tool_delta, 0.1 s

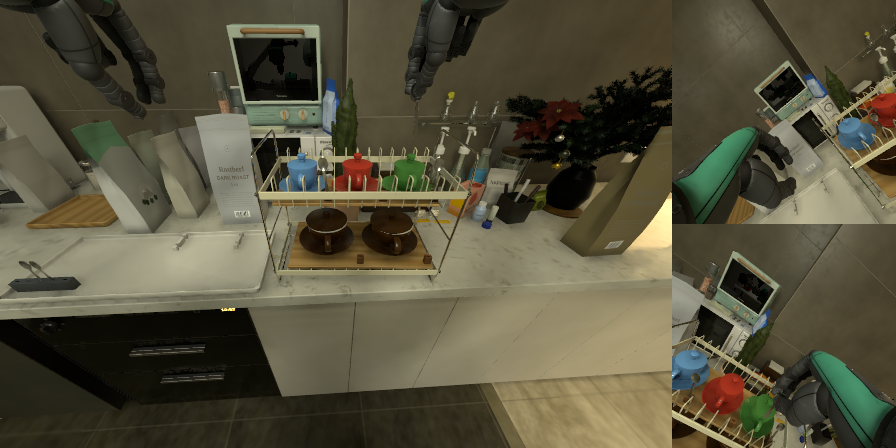R 117 27 373, -5 93 36, 1 -36 93, 0, tips 16 39 124, 25 50 125, 7 51 125, -10 43 55, -22 42 50. L -231 35 303, -1 93 37, 0 37 -93, 17, tips 15 -31 124, 24 -63 125, 6 -63 125, -10 -40 66, -22 -39 60. Base. Head 0 30. Camera 473, 0 58 81, 100 0 0

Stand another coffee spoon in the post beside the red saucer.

R527514533499502501500t502517494i497492496m499493497r500500500l500500500 L500500500500500500501t500500500i500500500m500500500r500500500l500500500 B500500500 E500500
